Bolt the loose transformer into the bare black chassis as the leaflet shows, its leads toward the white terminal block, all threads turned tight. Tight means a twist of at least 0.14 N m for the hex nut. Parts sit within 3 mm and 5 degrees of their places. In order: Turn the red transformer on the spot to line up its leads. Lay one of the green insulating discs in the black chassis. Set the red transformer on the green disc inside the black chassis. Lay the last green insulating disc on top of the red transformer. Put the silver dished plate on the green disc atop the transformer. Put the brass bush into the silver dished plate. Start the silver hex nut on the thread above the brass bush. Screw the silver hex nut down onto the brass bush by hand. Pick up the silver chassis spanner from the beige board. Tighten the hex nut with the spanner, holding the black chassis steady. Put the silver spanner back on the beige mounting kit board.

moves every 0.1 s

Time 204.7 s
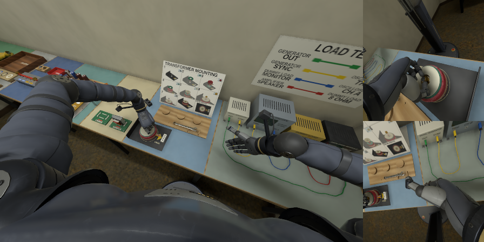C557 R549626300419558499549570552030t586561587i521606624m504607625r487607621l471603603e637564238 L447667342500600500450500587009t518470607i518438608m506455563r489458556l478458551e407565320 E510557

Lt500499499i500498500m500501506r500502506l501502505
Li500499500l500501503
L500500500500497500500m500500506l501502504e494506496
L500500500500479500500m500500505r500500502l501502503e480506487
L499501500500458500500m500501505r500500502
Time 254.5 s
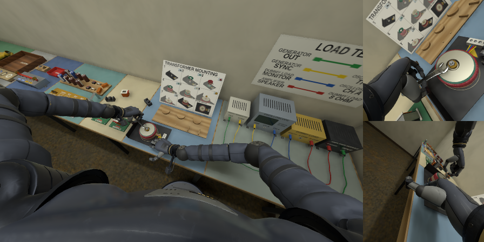C557 R465682314472595515417468545032t586561587i521607624m503609624r487607621l471603603e570609285 L430665358501600501434502425003t519467607i520443609m507455563r490457556l478458551e381555300 E510557

L491500488500481500500
L492500488500481500500e490503486
Ri500501500 L493501487500482500500e488508482
L494501486500482500500e489510482
L495500487500482500500e491510484
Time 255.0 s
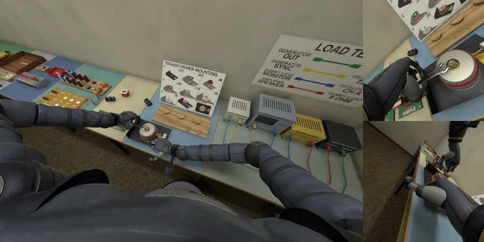C557 R465682314472595515417468545032t586561587i521607624m503609624r487607621l471603603e570609285 L425665350500600502468502405003t519467607i520443609m507455563r490457556l478458551e376557293 E510557

Ri500499501 L497499490500486500500e494506489
L498500493500490500500e496503493
L498500497500495500500e498502496
hold
L500500500
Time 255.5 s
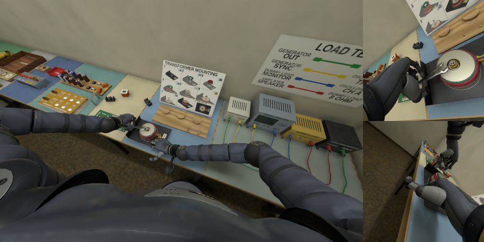C557 R465682314472595515417468545032t586561587i521606624m503609624r487607621l471603603e570609285 L423664347500600502483502401003t519467607i520443609m507455563r490457556l478458551e374559289 E510557

hold
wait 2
Ri500501500 L502501501499502500500
L503503501498504500500
L504503501498505500500e501503501
Ri500499500 L506502501498504500500e501503501
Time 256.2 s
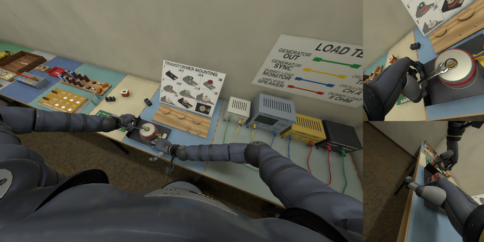C557 R465682314472595515417468545032t586561587i521607624m503609624r487607621l471603603e570609285 L425665347500600500479500402003t519467607i520443609m507455563r490457556l478458551e375559290 E510557

Ri500498501 L508502500
L509501500500501500500
L510501500
L509501500
Ri500499500 L505501500
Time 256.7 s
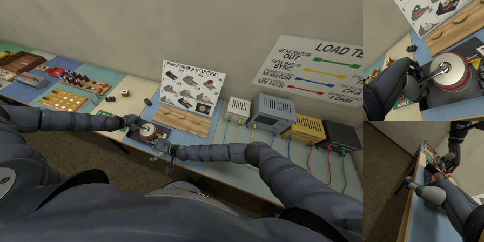C557 R465682313472595515417468545032t586561587i521607624m504609624r487607621l471603603e570609285 L430666347500600499476499403003t519467607i520443609m507455563r490457556l478458551e376561292 E510557

hold
hold
hold
L502500503500505500500
L502500506500510500500e500501500
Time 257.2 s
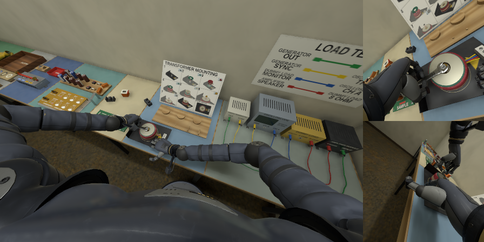C557 R465682314472595515417468545032t586561587i521607623m503609624r487607621l471603603e570609285 L430666347500600499471499404003t519467607i520443609m507455563r490457556l478458551e376561292 E510557

L503499508500513500500
L504500508500515500500
L505499509500516500500t500492495i500506497
L506499510500516500500
Ri500500501 L507499511500516500500
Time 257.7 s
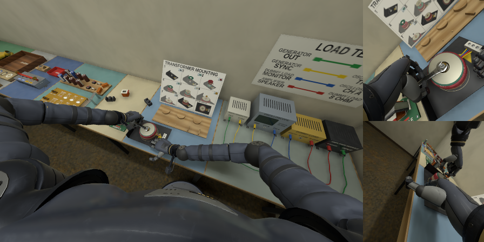C557 R465682314472595516417468545032t586561587i521607623m503609624r487607621l471603603e571608286 L432666351500600498448498414003t519467608i519444608m507455563r490457556l478458551e379559296 E510557

L507499511500516500500
L507499509500513500500
L505499507500509500500
L504499505500505500500
hold
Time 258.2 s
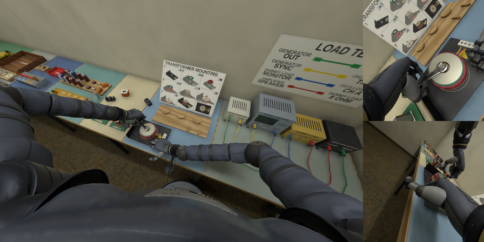C557 R465682314472595516417468545032t586561587i521607624m503609624r487607621l471603603e571608286 L434666354499600498432498427003t519468608i519444609m507455563r490457556l478458551e383555303 E510557

hold
Rm501496501 L500499501500495500500
Ri500501500 L499499499500490500500
L498500497500490500500
L497500497500492500500
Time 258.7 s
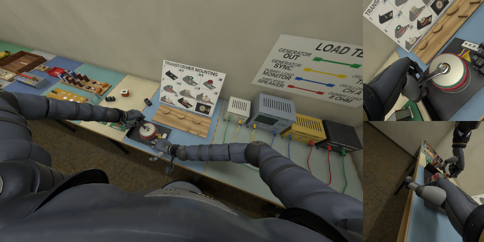C557 R465682313472595515417468545032t586561587i521608623m504609624r487607621l471603603e570608285 L433666352500600498440499420003t518467608i518444609m507455563r490457556l478458551e381557300 E510557

Ri500499500 L494499499500495500500t500491494
Ri500498501m500497501 L491498502
L490495506
R501501500 L493492507500498500500
R501489500 L514493505500497501500
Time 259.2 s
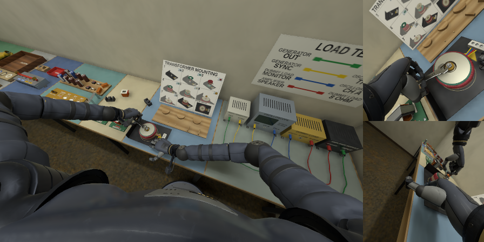C557 R465681313472595515416468545031t586561587i521607624m504609625r487607621l471603603e570608285 L430664354500600499445499417002t518466606i518442610m507455563r490457556l478458551e380555298 E510557

R503475500 L537497501500496501500
R509462499e516473520 L550498500500496501500t501493496i502509495
R519459497e524470518 L554498500501496501500
R532469495e535475507 L556498500501495500500
R543482492e543482495 L555498499500495500500
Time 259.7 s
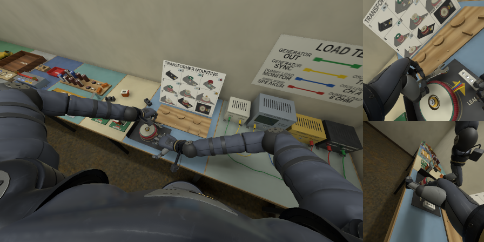C557 R476664312473595515416469545030t586561587i521606624m504606625r487607621l471603603e582596292 L457663354499600499452499413002t518466606i519442610m507455563r490457556l478458551e389561307 E510557

R549490491e547486487 L554498500500495500500e530517521
R550493491e546486483 L555498500501495500500e533518521
R550494492e545485480 L554498499501495501500
R550493491e543483477 L554498500501496501500
R550494491e541482473 L554499500500495500500
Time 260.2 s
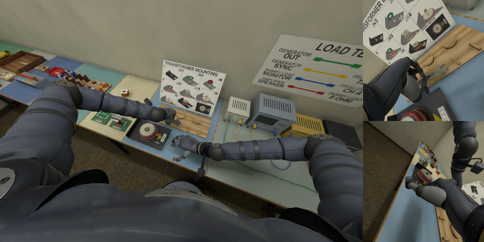C557 R503660307473595515416469545030t586561587i521606624m504606625r487607621l471603603e606588282 L487662355498600500460499409002t518466606i519442610m507455563r490457556l478458551e408569319 E510558

R550494492e539480471 L554500500500495500500
R549493492e537479469 L551507500500496500500
R549493491e534478467 L545516500501496500500
R548494491e530477466 L527527500t500494497i501509493
R546494492e525478467 L510532500
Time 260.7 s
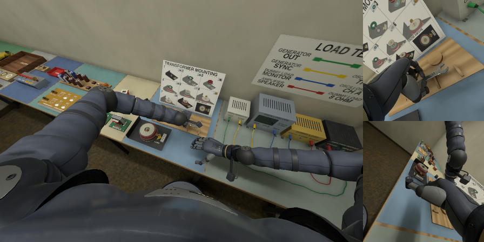C557 R527657303473595515416469545030t586561587i521606624m504606625r487607621l471603603e625577265 L508669355497600499466499406002t518466606i519442610m507455563r490457556l478458551e431579324 E510558

R537496494e519482472 L500528500500500500500
R525497495e512488480 L498519500
R513498497e506493490 L499509500
Re502497498
hold
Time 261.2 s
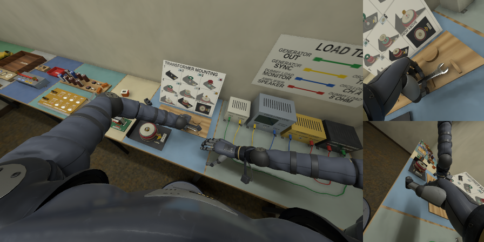C557 R539655301473595515416469545030t586561587i521606624m504606625r487607621l471603603e632571255 L508678355497600499466498406003t518467607i518443608m507455563r490457556l478458551e434584322 E510558

hold
L499499500i501508496
hold
hold
L500499500
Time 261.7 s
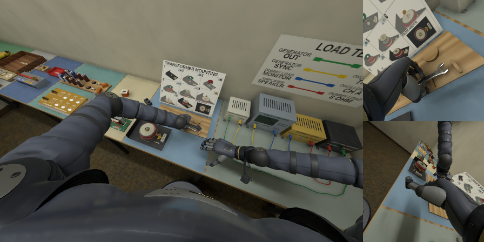C557 R539655301473595514416469545030t586561587i521606624m504606625r487607621l471603603e632571255 L508678355497600499466499406003t518467607i518443608m507455563r490457556l478458551e434584322 E510557

hold
R500500500
hold
R500500500
Lt500496498i501504498
Lt501500500i500501500
Lt500502500i500498500
Lt500504501i500497500
Lt499506500i499492500m500501502r500501501l500501501
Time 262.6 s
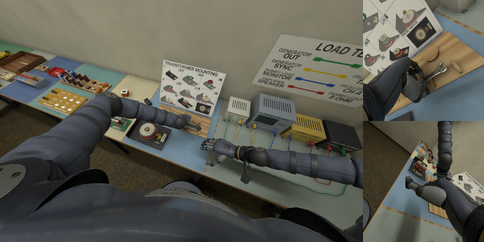C557 R539655301473595514416469545030t586561587i521606624m504606625r487607621l471603603e632571256 L508678355497600499466499406005t518469607i518442608m507455563r490457556l478458551e434584322 E510557

Lt499506499i498491499m500501505r500500503l500500503
Lt499503499i499493500m500500506r500501504l500501504
Lm500500506r500503504l501503504
Li500499500m499500506r500502506l501502505
Ll501501503
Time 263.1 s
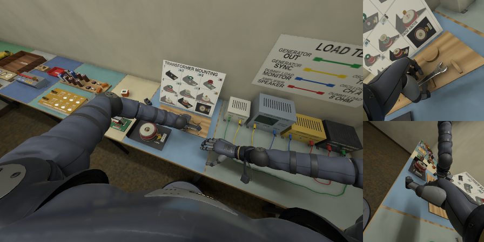C557 R539655301473595514416469545030t586561587i521606624m504606625r487607621l471603603e632571256 L508677355497600499466499406014t517474607i517433608m507456571r490460562l478461556e434584322 E510557

Lm500501504l500500503
Lm500500502r500500502
L499492500m500500501
L499477500l501500501
L495464501
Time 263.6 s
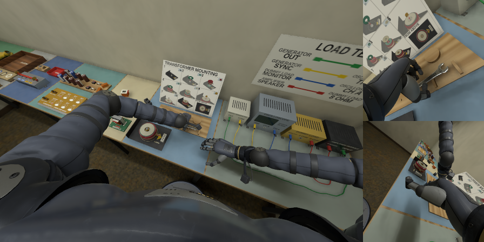C557 R539655301473595514416469545030t586561587i521606624m504606625r487607621l471603603e632571255 L508673355497600499466499406014t517474607i517433608m506456574r490460566l478461559e432582323 E510557

L487455503e478470507
L478453504e472465505
L472455504e467467500
L472463504e469472497
L478471504
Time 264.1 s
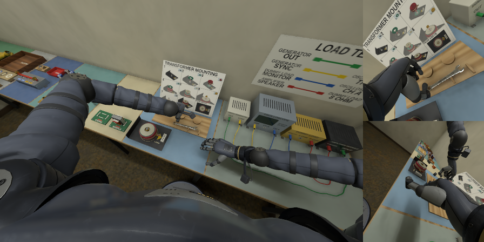C557 R539655301473595515416469545030t586561587i521606624m504606625r487607621l471603603e632571256 L497650357498600500466499406014t517474607i517433608m506456574r490460566l479461560e417566324 E510557

L487482502
L495492501
hold
hold
hold
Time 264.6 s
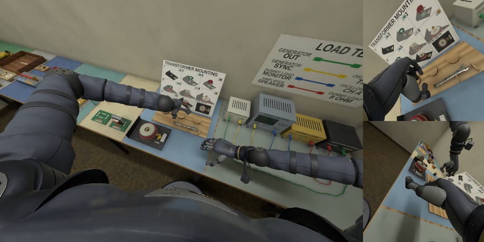C557 R539655301473595514416469545030t586561587i521606624m504606625r487607621l471603603e632571255 L493645357497600499466499406014t517474607i517433608m506456574r490460566l479461560e413562323 E510557

hold
hold
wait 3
L500501500
hold
L500500500
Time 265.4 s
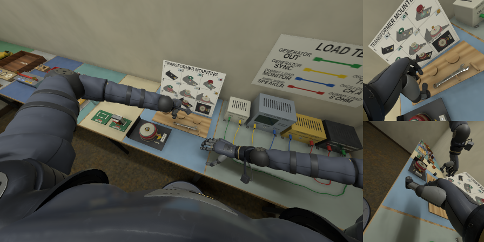C557 R539655301473595514416469545030t586561587i521606624m504606625r487607621l471603603e632571256 L493645357497600499466499406014t517474607i517433608m506456574r490460566l479461560e413562323 E510557

hold
hold
hold
hold
hold
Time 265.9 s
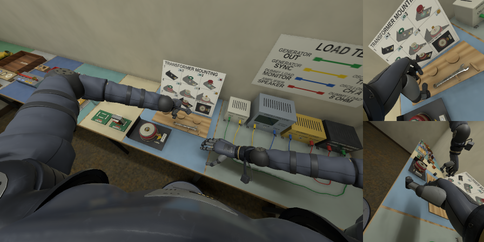C557 R539655301473595514416469545030t586561587i521606624m504606625r487607621l471603603e632571256 L493645357497600499466499406014t517474607i517433608m506456574r490460566l479461560e413562323 E510557

hold
hold
hold
hold
hold
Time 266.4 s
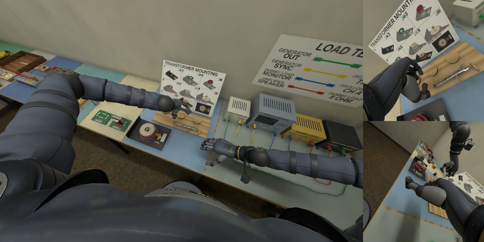C557 R539655301473595514416469545030t586561587i521606624m504606625r487607621l471603603e632571256 L493645357497600499466499406014t517474607i517433608m506456574r490460566l479461560e413562323 E510557

done
